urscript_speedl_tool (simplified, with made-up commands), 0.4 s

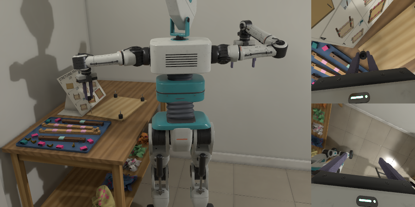R 555 546 1974, 0 100 0, 100 0 0, 128. L -468 732 1950, 0 100 0, 81 0 58, 27. Base. Camera 1623, -1 38 93, 100 3 0

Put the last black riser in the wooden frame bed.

right: speedl(in_tool([0.000, 0.000, 0.000, 0.00, 0.00, 0.00]), a=5)
right: rq_move(0)
left: speedl(in_tool([-0.013, 0.003, 0.094, 0.00, 0.00, 0.00]), a=5)
left: rq_move(255)
set_base([0.000, 0.000, 0.000])
